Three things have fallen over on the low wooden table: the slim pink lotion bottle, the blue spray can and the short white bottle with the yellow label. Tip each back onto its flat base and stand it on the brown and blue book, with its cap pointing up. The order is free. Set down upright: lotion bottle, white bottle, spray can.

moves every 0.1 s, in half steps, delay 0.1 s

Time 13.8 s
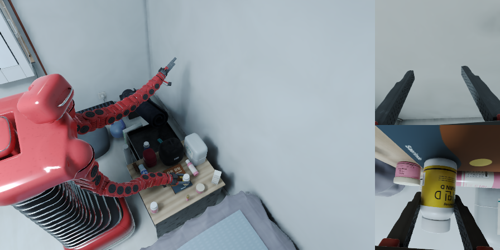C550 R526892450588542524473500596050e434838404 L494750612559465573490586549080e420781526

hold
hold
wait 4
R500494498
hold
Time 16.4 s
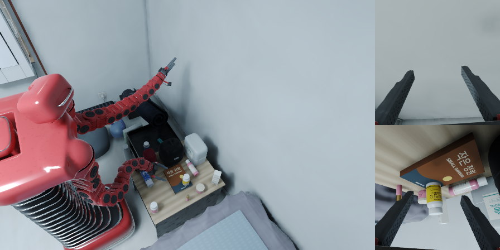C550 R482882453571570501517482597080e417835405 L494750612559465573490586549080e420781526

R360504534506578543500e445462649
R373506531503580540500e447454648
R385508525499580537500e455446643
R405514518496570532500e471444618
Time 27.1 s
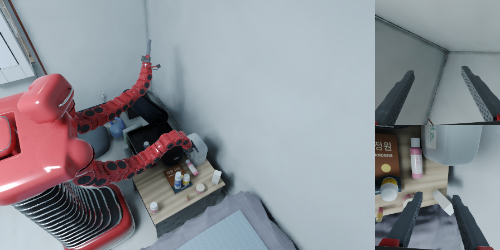C550 R534842472538592513581461543050e467790435 L451710611511417555495555584080e415776533

hold
hold
hold
hold
hold
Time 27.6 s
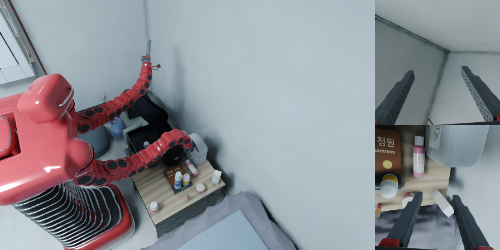C550 R534843472536593512580463548050e469788436 L451710611511417555495554584080e415776533

R500502498 L499498498
R500508498e503508503 L499506498e501504502
R500520498e503520503 L499518498e501516502
R498530501e501534504 L499532498e501532502
R498542500e501546504 L499546498e504544501
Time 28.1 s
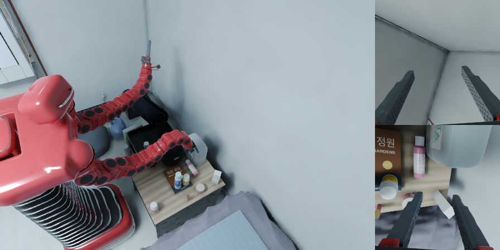C550 R534845472536593512580463548050e469789436 L451712611511417555495554584080e415777533

R498556500e501556504 L499556496e502554500
R499568498e501564502 L499568496e502560500
R498568500e501562502 L499568498e502560500
R500562500e501560502 L499562498e502556500
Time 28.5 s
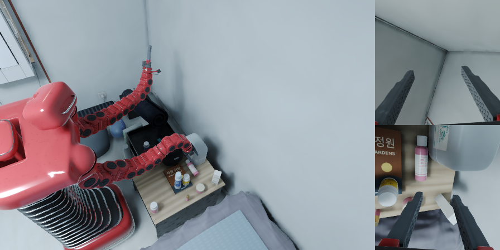C550 R534855472536593512580463548050e469798436 L451722611511417555495554584080e415786533

R500556498e501556502 L499554498e502552500
R500558498e501558502 L499556498e502554500
R498558500e501558502 L499556498e502554500
R500558500e501558502 L499556498e502554500
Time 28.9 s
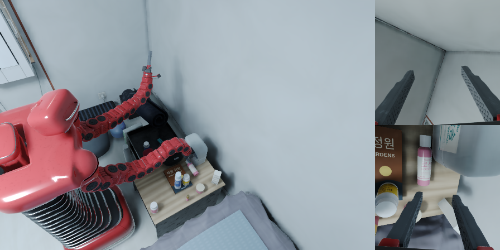C550 R534867472536593512580463548050e469811436 L451734611511417555495554584080e415799533

R500556498e503558503 L499554496e502554500
R500556498e504558501 L499556498e502556500
R499554498e502558500 L499556498e502556500
R499556498e501556502 L499556498e502554500
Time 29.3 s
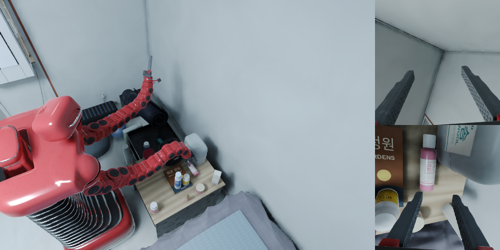C550 R534876472536593512580463548050e469821436 L451743611511417555495554584080e415809533

R498556500e501556502 L499556498e502554500
R500556500e501556502 L499556498e502554500
R500556500e503558503 L499556498e502556500
R500554500e503556503 L499552498e502554500
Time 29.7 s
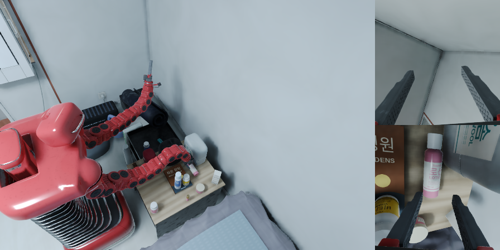C550 R534885472536593512580463548050e469828436 L451752611511417555495554584080e415816533

R499544498e503552503 L499544498e502550500
R500532498e503538503 L499530498e500534500
Re504522501 L499516498
R500506498
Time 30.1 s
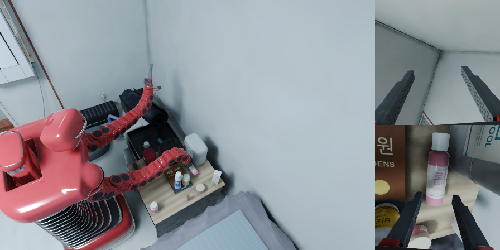C550 R534892472536592512580463548050e469837436 L451760611511417555495554584080e415825533

hold
hold
L499498498
hold
hold
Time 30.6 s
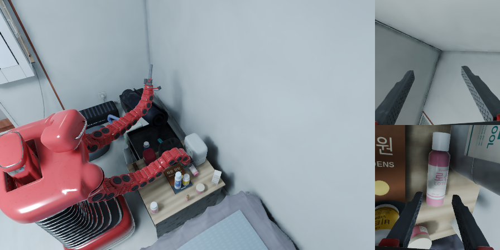C550 R534893472536593512580463548050e469838437 L451760611511417555495554584080e415826533

R508522500
R516546500499500498500
R524566502 L499498498
R527568507e526490504
R525556506e528482505
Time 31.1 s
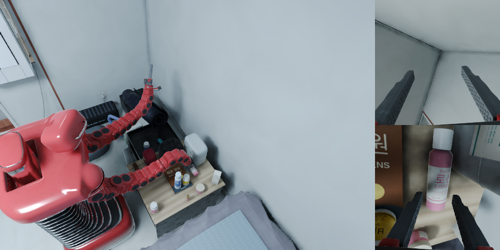C550 R536899472536593511580463548050e470838437 L451760611511417555495554584080e415826533

R515540506
R507520504
R502510500
R502508500502500499460
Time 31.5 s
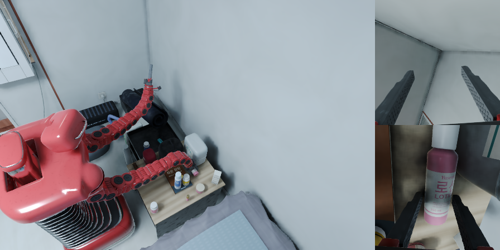C550 R539907474536592511579463548050e474836438 L451760611511417555495554584080e415826533

R502508500502500500460 L500498498
R502508500502500499460
hold
R500506498500500498490 L500498498
